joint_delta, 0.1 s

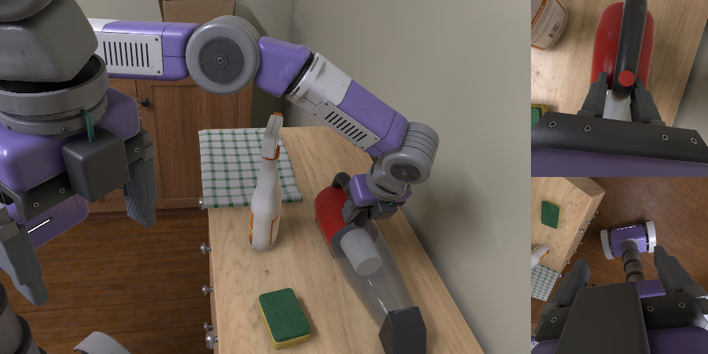R joints -42 33 -11 87 -11 72 36, 428 28 406, 0 0 -100, 0 -100 0, 94. L joints 28 68 -5 41 -37 74 -55, 482 526 121, -32 27 -91, 65 76 0, 34. Torso joints 378. Camera 677 -98 676, -44 66 -61, 80 59 6

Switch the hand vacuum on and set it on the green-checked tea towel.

L500499500501500499500466
